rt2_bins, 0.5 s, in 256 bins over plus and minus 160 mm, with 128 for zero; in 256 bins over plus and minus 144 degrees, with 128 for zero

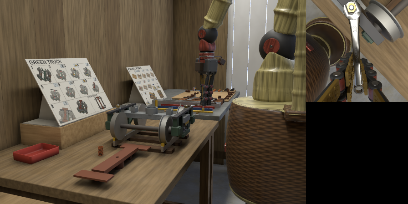R 311 -122 171, 3 -1 -100, 76 -65 3, 12. Base. Camera 62 1103 364, 37 -92 -16, -93 -37 -1

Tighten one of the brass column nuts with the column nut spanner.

0 111 150 128 128 128 110 255 128 128 128
